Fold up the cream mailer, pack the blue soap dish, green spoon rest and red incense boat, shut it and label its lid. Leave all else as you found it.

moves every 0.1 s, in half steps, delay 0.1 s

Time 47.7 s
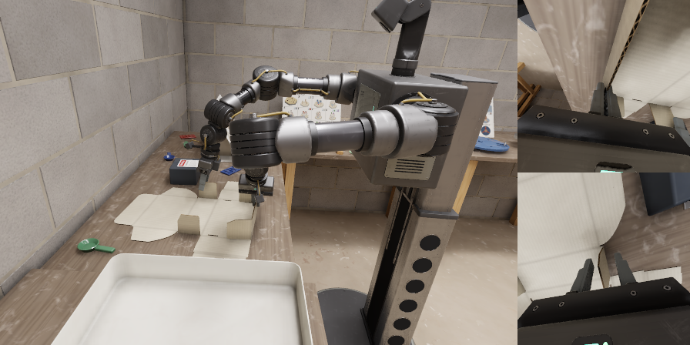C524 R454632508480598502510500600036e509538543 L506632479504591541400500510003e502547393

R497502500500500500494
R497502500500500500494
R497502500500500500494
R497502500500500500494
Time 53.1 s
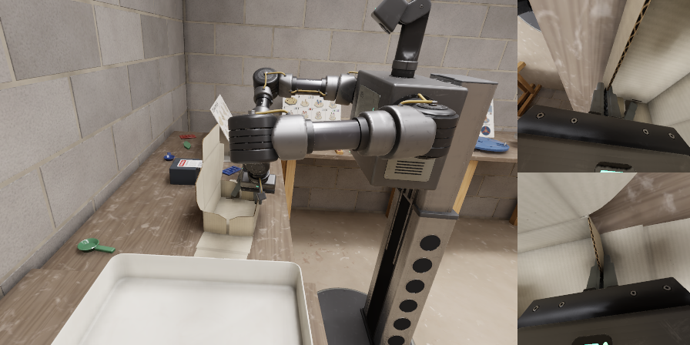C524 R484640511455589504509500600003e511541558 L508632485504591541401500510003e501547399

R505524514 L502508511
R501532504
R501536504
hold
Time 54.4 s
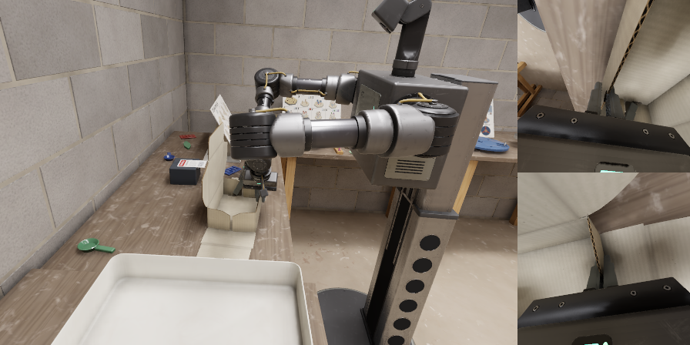C524 R485641515456589504510500600003e511541562 L510631487505592538401501512016e500546403

L485440409480552507500e509410465
L480462400481566509500
L477474400481570509500
L477484400481570509500
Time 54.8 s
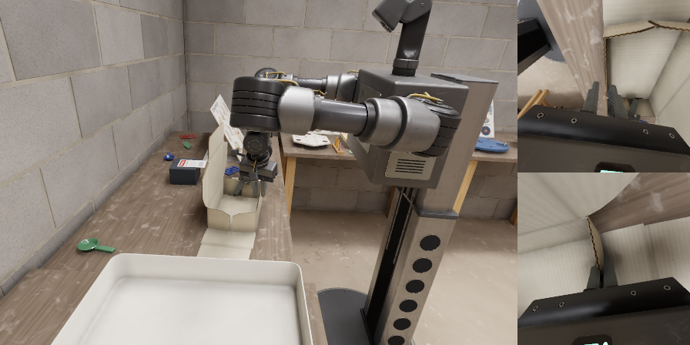C524 R485641515455589504510500600003e512541562 L508617470509596525409498542018e502528395

L472488401484568509500
L466504396487568509500e516468461
L457520390491570511482e517482453
L450530388494570511500e517496447
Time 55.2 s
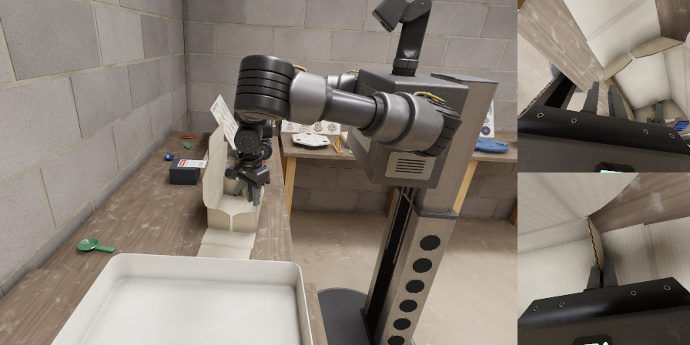C524 R485641515455589504510500600003e512541562 L503615449510599509440499580018e505520388

L446536387495570512500e519502440
L447540391495566512500
L448540401497560511500e518524443
L453544424497546508500e512540454
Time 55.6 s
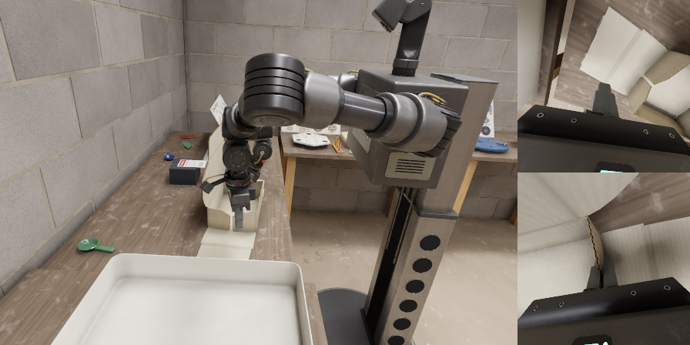C524 R485641515455589504510500600003e512541562 L493622425504600502485498599000e509520376

L456550445497530506500
L459552467497516503500
L463550483
L475532493
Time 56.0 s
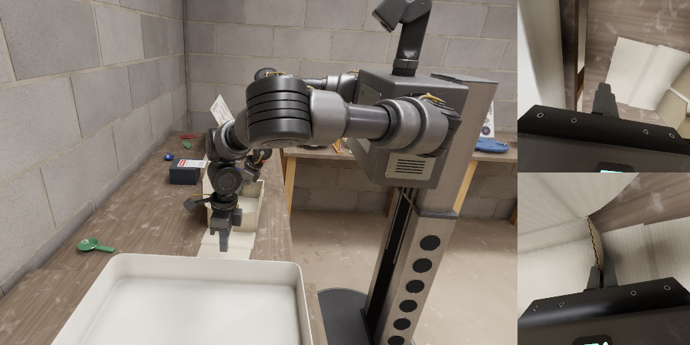C524 R485641515455589504510500600003e512541562 L484631413501600500509500600000e510528370

L487516498
hold
hold
hold
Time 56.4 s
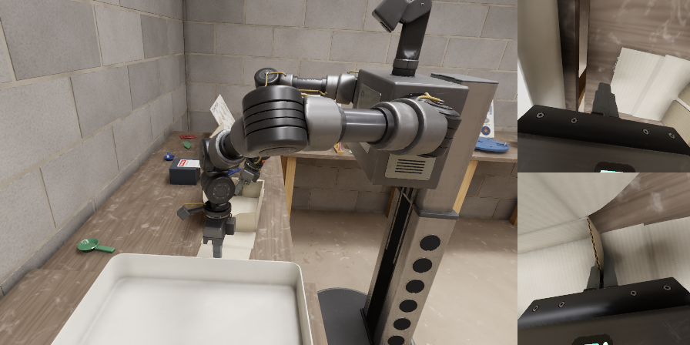C524 R485641515455589504510500600003e512541562 L481635411500600500510500600000e509531371

hold
L497502503
L496502504
hold
L497502503
hold
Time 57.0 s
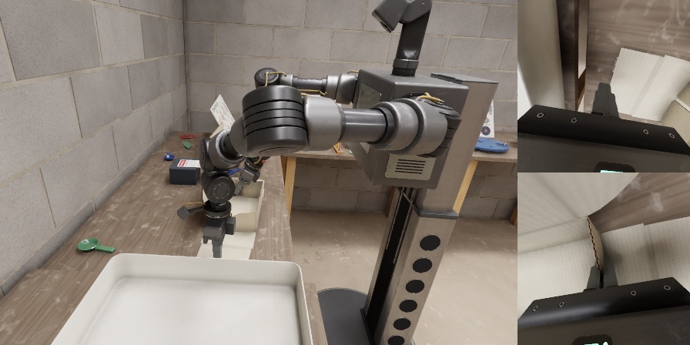C524 R485641515455589504510500600003e512541562 L481636412500600500510500600000e509531371

hold
R503528506 L496526498
R503524506 L494548497500502500500
L496546498e499544496
L497528500e502536493
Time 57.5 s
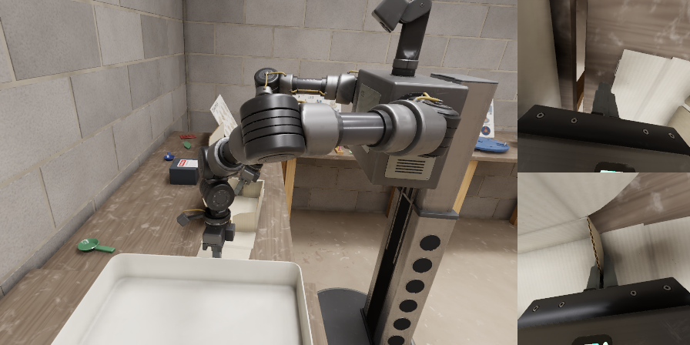C524 R485641515455589504510500599003e512541562 L481642411500600500510500599000e509534371

L500516500
L498510504
L498508513
L500504521
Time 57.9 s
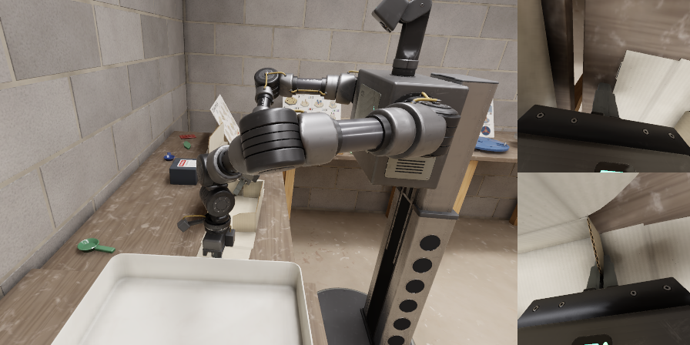C524 R485641515455589504510500600003e512541562 L481644411500600500510500599000e509539371

L500502521
L499502514
L498500510
L498496510
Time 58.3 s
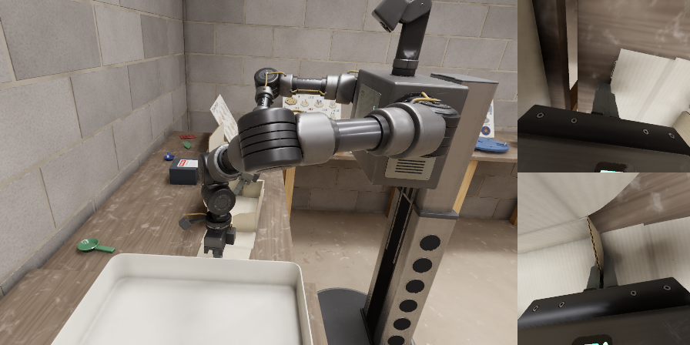C524 R485641515455589504510500600003e512541562 L481644413500600499510501599000e508539373

L498492510
L498484513
L499476514
L499468520
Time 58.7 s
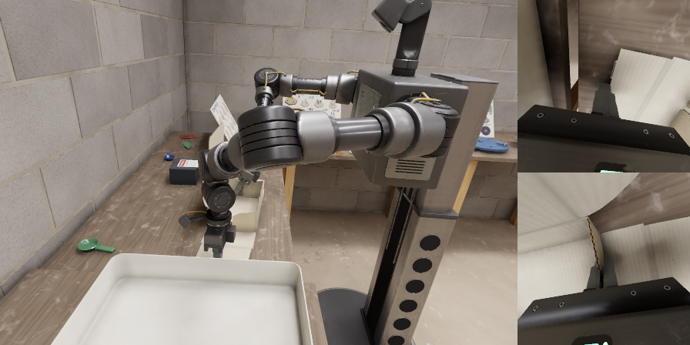C524 R485641515455589504510500600003e512541562 L481642413500600499510501599000e508538373

L500464524
L501462528504500499500
L501462537513500499500
L501464543523500498500
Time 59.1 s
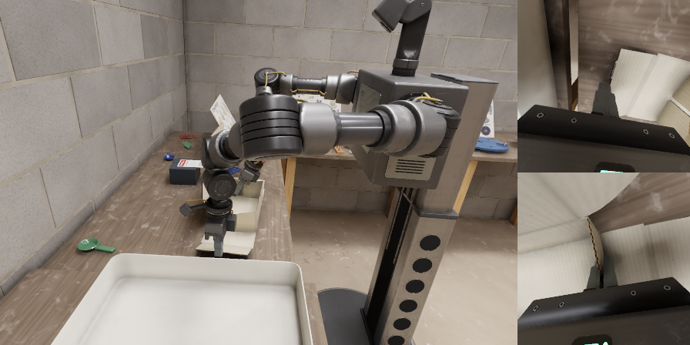C524 R485641516455589504510500600003e512541562 L481635416500600499510501600000e508534373

L503476551534500496500
L504492558538502495500
L504512558541502495500
L500522548541500495500
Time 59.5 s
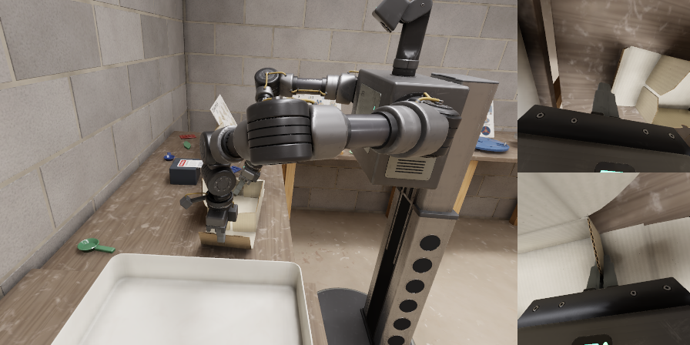C524 R485641516455589504510500599003e512541562 L482630425502598521510479597000e511534367

L501534531541500495500
L500540518540500496500
L500540508534500496500
L498534504524500497500e517538480
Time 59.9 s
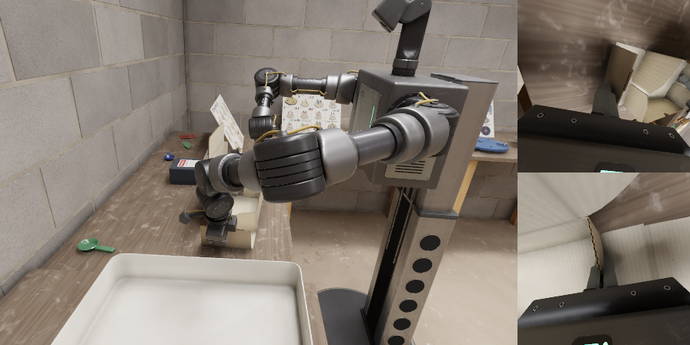C524 R485641516455589504510500599003e512541562 L483637431505588547509453588000e515544358

L498518507513500499500e510516491
L499502511506500500500e503502497
L499486514
L499478517500500500500
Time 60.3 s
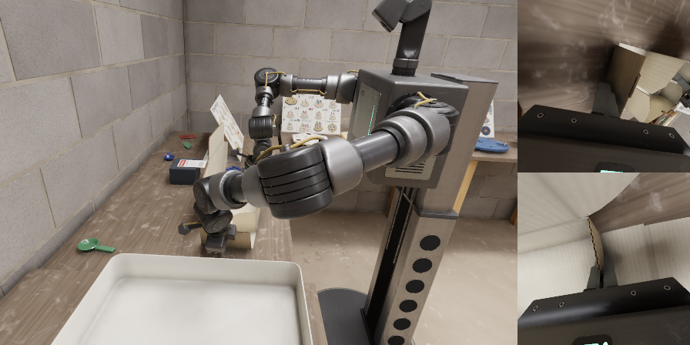C524 R485641516455589504510500599003e512541562 L483639431505584554509446584000e518549356

L499470520495500510500
L499466523491500519500
L499462525486498529500
L500460530484498533500
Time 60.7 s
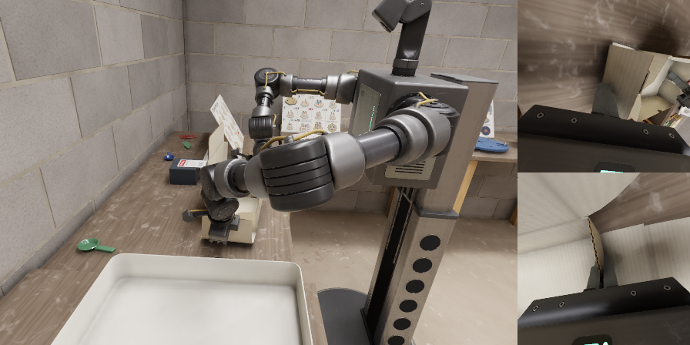C524 R485641516456589504510500600003e512541562 L483633434497586550513451586000e518546355

L500456535481496536500
L501454540477494531518
L501452540473492527500
L501454534470490524540
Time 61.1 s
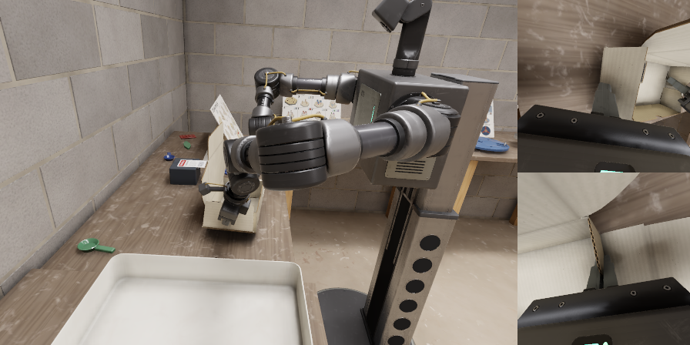C524 R485641516456589504510500600003e512541562 L483624440475589537519467592005e516539358

L501460531468488521500
L500466527471488518500e457434620
L498480518481492512500
hold
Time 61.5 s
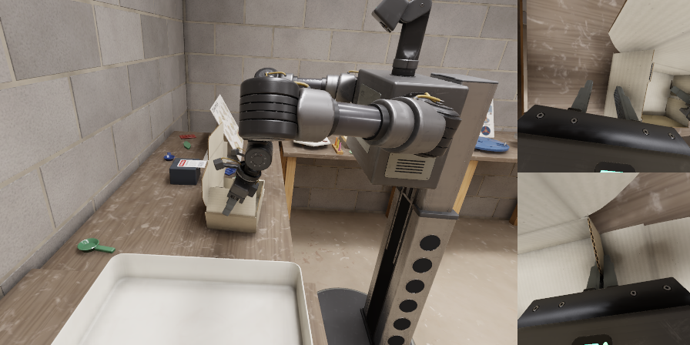C524 R485641516455589504510501599003e512541562 L484617446460590517515488598040e507528377

hold
L496500498
hold
hold
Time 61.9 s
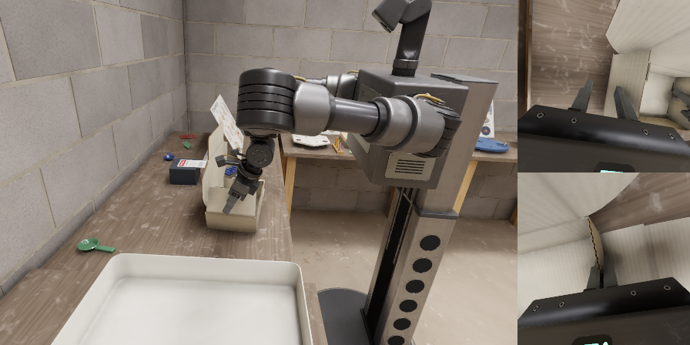C524 R485641516456589504510500600003e512541562 L484616446459590515514490598040e506525382

hold
hold
L496500504
hold
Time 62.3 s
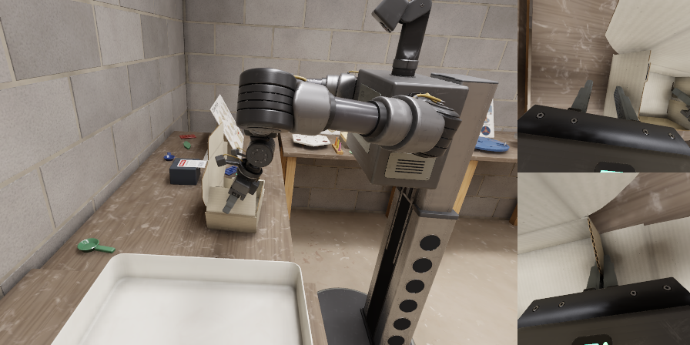C524 R485641516456589504510500599003e512541562 L484616446459590515514490598040e506525382

hold
hold
L498498513493496501520
L502492526486494502535
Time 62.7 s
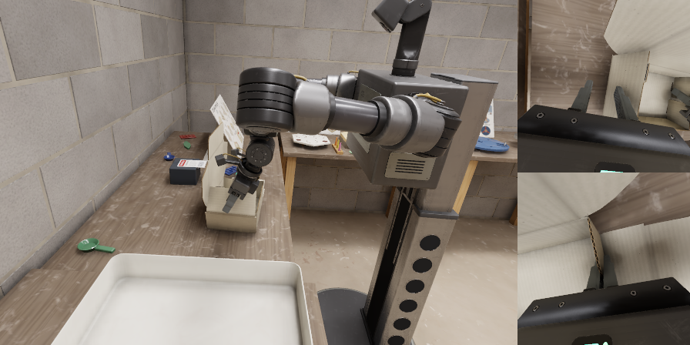C524 R485641516456590504510500599003e512541562 L484616446459590514514491599040e506525382

L502494536484494501500
L504502537489494499500
L504512537494496500500
L504518540
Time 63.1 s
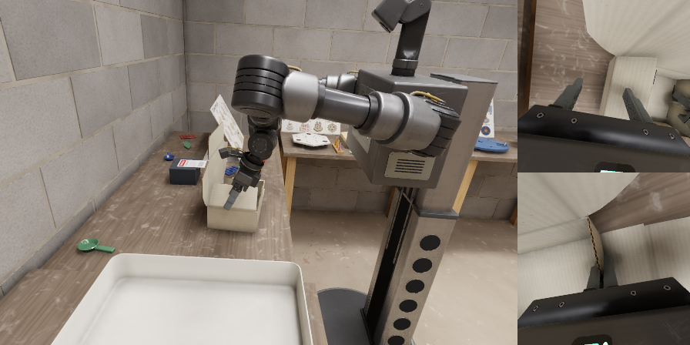C524 R485641516456590504510501599003e512541562 L485615453458591505510500600074e503521397

L501526537
L500534533
L499542523
L499546517500500500488
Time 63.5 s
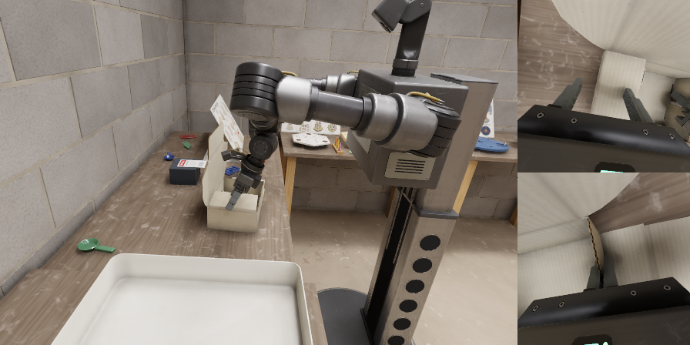C524 R485641516456590504510500599003e512541562 L485620459458591504510500600074e501525406

L498546510
L498546507500502500471
L499546499
L498546491499500499485
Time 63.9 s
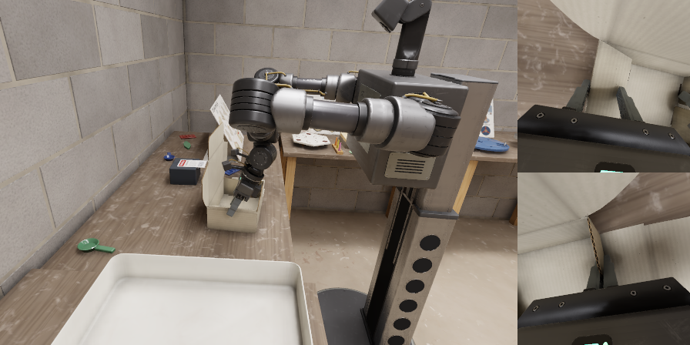C524 R485641516456590504510500599003e512541562 L485629461457590504510500599046e500533409

L498540489e499526496
L498534491500500500490e499520496
L496528490
L496524490500500500471
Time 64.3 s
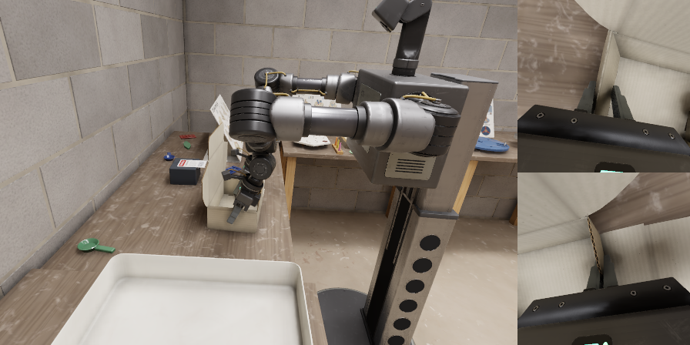C524 R485641516456590504510500599003e512541562 L485636459457590504510500599028e500538408

L495518486
L496510487
L496506493
hold
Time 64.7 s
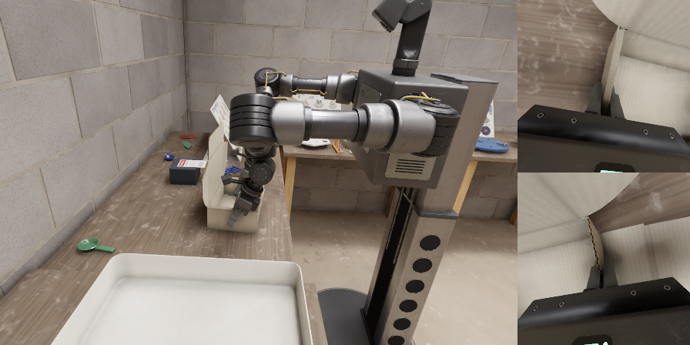C524 R485641516456590504510500599003e512541562 L485638457457590505510500599009e500540406

hold
R501512504 L496510496499500499497
R501504504 L496516496
R500502503 L496524496
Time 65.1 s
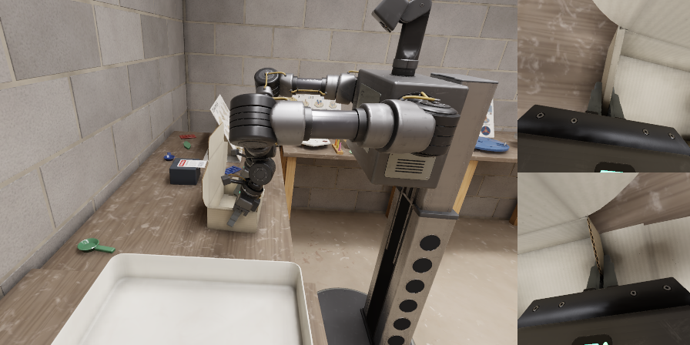C524 R486641516456590504510500599003e512541562 L485638457457590505511500599009e500540405

L496530496499498499504
L497532494
L497532494
L496534496
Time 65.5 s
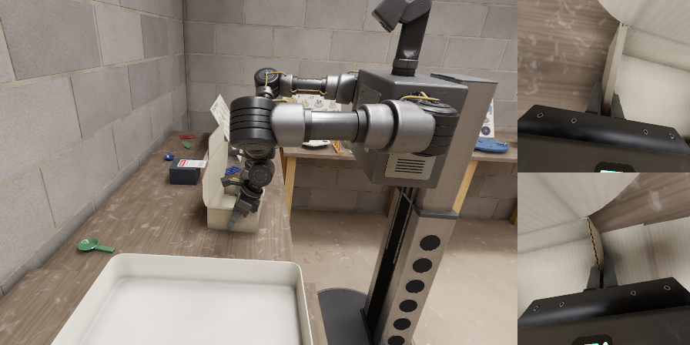C524 R486641516456590505511500599003e511541562 L485639457458591504510500599009e500541405

R497502503 L496534496
hold
L495530494500500503504
hold
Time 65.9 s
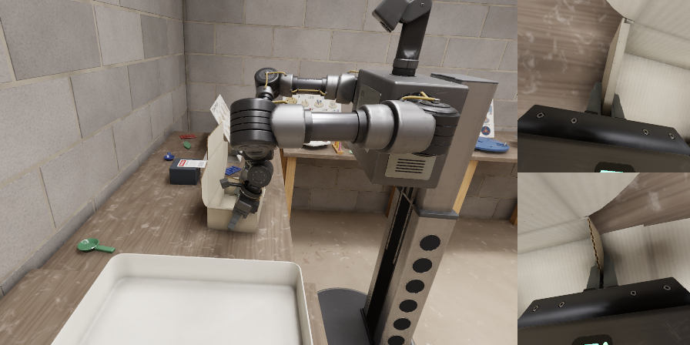C524 R486641516456589505510500599003e511541562 L486641457460592504510500599010e500542405

hold
hold
L493526495
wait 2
R501504499501500504513 L494524500500500506490
R509498498501502504500e497494484 L497522503
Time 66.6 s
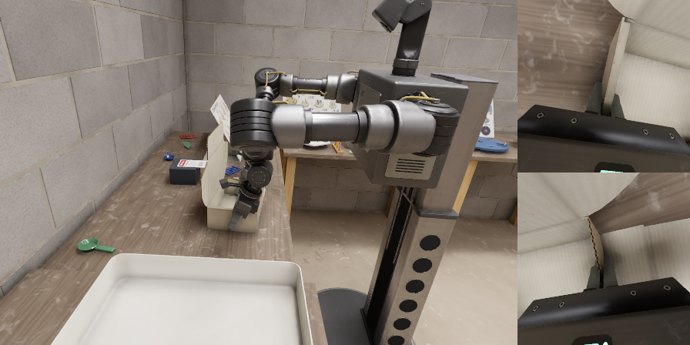C524 R486641516455589505510500599003e511541562 L486641457461592504511500599009e500542404

R520476495e498476483
R530450494e499454484 L497522503501500507500
R538424495
R544414501
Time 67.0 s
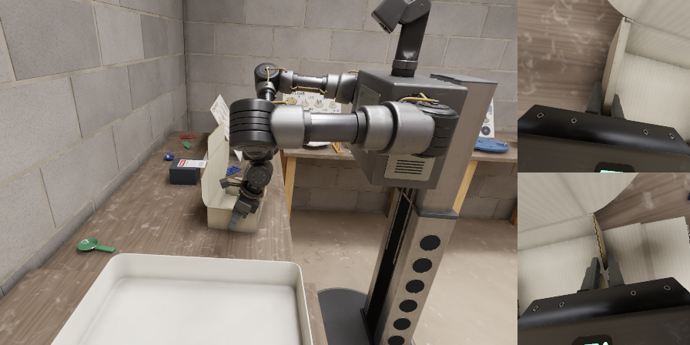C524 R491634515454589505511500599016e511536559 L486641457461592505512500599009e500542405

R544418531500500494500
R539436567499500487500
R527464608497500479500
R513496631499500472484e570490666
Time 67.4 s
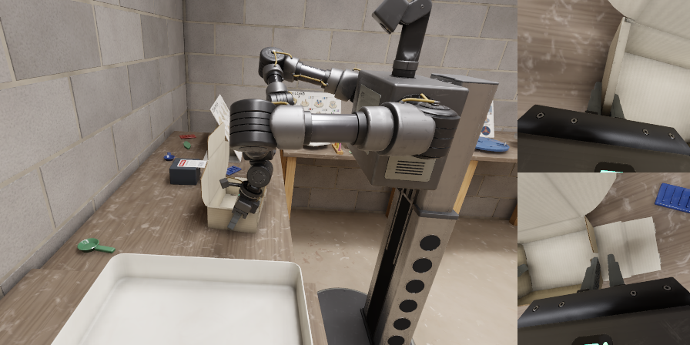C524 R500618523458591505511500599016e514522565 L486641457461592505512500599009e500542405

R497528634496500463500e576516653
R484548625495500456500
R479558608494500454500
R477556582495500462500
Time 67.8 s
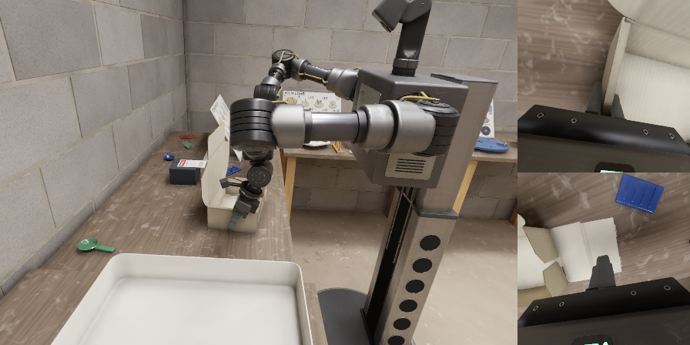C524 R499624550484599502511500599000e528524595 L486641457461592505512500599009e500542405

R485558552498500474500
R492556526499500487500
R495540510500500494500
hold
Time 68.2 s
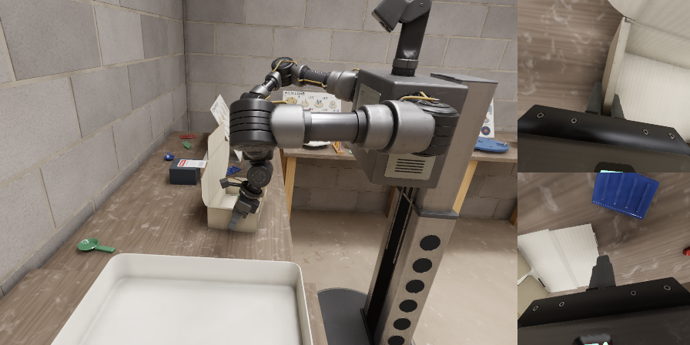C524 R497635560500600500511500599000e530532599 L486641457461592505512500599009e500542405

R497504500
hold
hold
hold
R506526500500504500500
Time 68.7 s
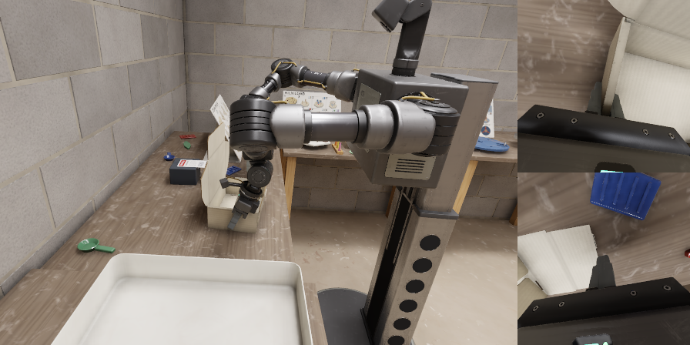C524 R497636560500600500511500599000e529533599 L486641457461592505512500599009e500542405

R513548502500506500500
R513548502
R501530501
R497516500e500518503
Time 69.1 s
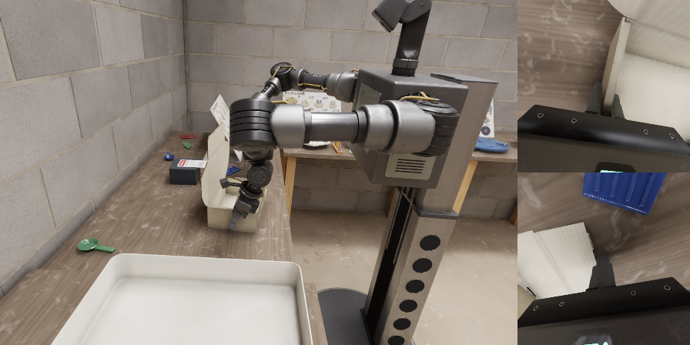C524 R499643560500600500514500599000e529538599 L486641457461592505512500599009e500542405

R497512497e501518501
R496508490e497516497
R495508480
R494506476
